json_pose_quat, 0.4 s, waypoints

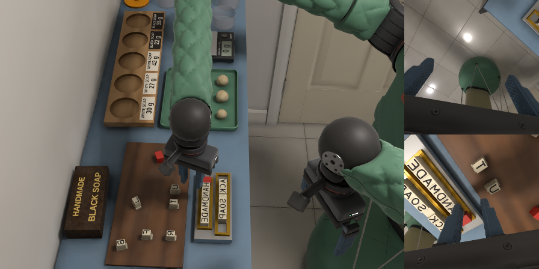R 736 -51 65, -1 0 -100, 72 -70 -1, 28. L 595 242 250, 0 0 -100, 0 -100 0, 110. Camera 974 611 1038, -24 -61 -76, -93 36 1
{"right": {"position": [0.736, -0.051, 0.065], "rotation": [0.003, -0.921, -0.390, 0.003], "gripper": 0.028}, "left": {"position": [0.595, 0.242, 0.250], "rotation": [0.000, -1.000, 0.000, 0.001], "gripper": 0.110}}

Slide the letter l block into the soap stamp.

{"right": {"position": [0.837, -0.063, 0.065], "rotation": [-0.002, -0.988, -0.155, 0.000]}, "left": {"position": [0.595, 0.241, 0.250]}}
